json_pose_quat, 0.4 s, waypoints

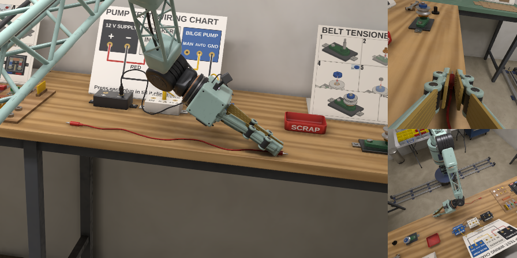R 966 -385 26, -5 -87 -49, -100 6 0, 11. Camera -377 -323 586, 92 10 -37, 14 -99 7
{"arm": {"position": [0.966, -0.385, 0.026], "rotation": [0.366, 0.594, -0.628, 0.344], "gripper": 0.011}}

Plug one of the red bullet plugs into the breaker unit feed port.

{"arm": {"position": [0.968, -0.383, 0.039], "rotation": [0.361, 0.589, -0.638, 0.339], "gripper": 0.000}}
